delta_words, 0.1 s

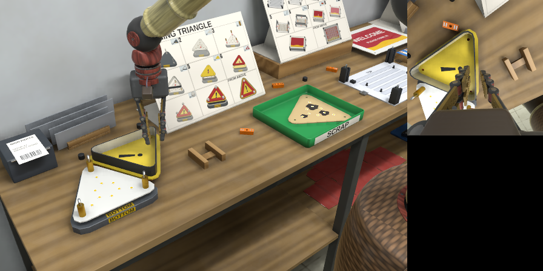R -138 615 938, 1 100 0, 99 -1 11, 24. Base. Camera 709, -1 55 83, 100 1 0

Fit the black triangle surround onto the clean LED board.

R down 6 B500500500
